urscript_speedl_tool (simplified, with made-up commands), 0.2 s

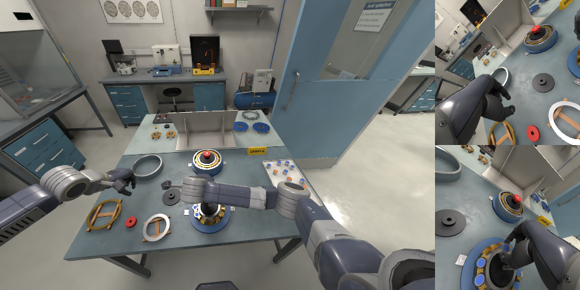R -70 577 346, 0 100 0, 12 0 99, 10, tips 15 29 124, 15 63 125, 7 45 63, -10 42 56, -22 42 51. L -341 509 318, 0 100 0, -9 0 -100, 6, tips 15 -32 125, 16 -62 125, 6 -44 74, -10 -40 66, -22 -39 60. Base. Camera 682, 0 66 76, 100 0 0

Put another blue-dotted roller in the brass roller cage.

right: speedl(in_tool([0.073, -0.034, 0.064, 0.00, 0.00, -0.07]), a=5)
right: rq_move(255)
right: set_thumb([0.000, 0.000, 0.000])
right: set_index([0.000, 0.000, 0.000])
right: set_middle([0.000, 0.000, 0.000])
right: set_ring([0.000, 0.000, 0.000])
right: set_little([0.000, 0.000, 0.000])
left: speedl(in_tool([-0.002, 0.001, 0.000, 0.00, 0.00, 0.00]), a=5)
left: rq_move(241)
left: set_thumb([0.000, 0.000, 0.000])
left: set_index([0.000, 0.000, 0.000])
left: set_middle([0.000, 0.000, 0.000])
left: set_ring([0.000, 0.000, 0.000])
left: set_little([0.000, 0.000, 0.000])
set_base([0.000, 0.000, 0.00])
